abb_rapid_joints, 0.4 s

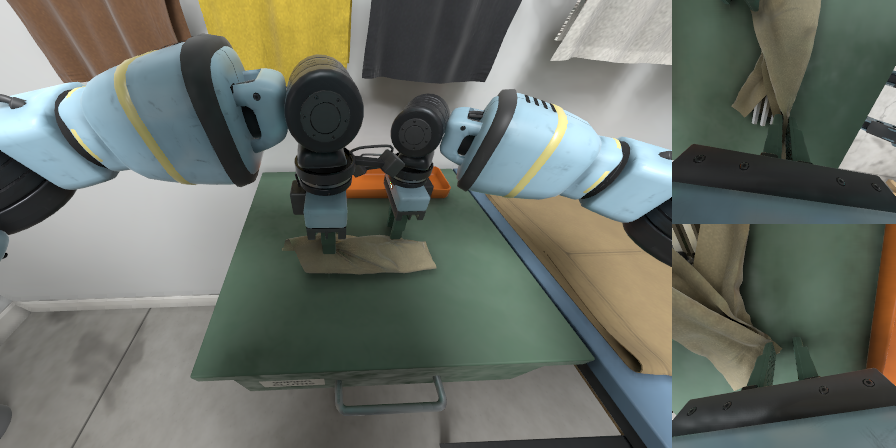R joints 129 28 -87 90 93 -94 -30, 567 -122 817, 0 0 -100, 100 4 0, 26. L joints 138 16 -87 99 101 -94 -6, 477 11 873, 1 -1 -100, -100 -1 -1, 7. Torso joints 250. Base. Head 0 45. Camera 242 0 1152, 71 0 -71, 0 -100 0
T_ROB_R: MoveAbsJ [129.2,27.5,-87.3,89.8,92.5,-94.2,-29.6], vmax, fine, tool0;
T_ROB_R: g_MoveTo 25.6;
T_ROB_L: MoveAbsJ [137.6,15.7,-86.7,98.7,101.1,-94.0,-5.5], vmax, fine, tool0;
T_ROB_L: g_MoveTo 6.9;
Set_torso [250.0];
Set_base [0.0,0.0,0.0];
Set_head [-0.1,45.0];

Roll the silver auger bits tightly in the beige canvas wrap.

T_ROB_R: MoveAbsJ [128.9,27.5,-87.4,89.8,92.2,-93.9,-29.6], vmax, fine, tool0;
T_ROB_L: g_MoveTo 6.7;
Set_head [-0.2,44.9];
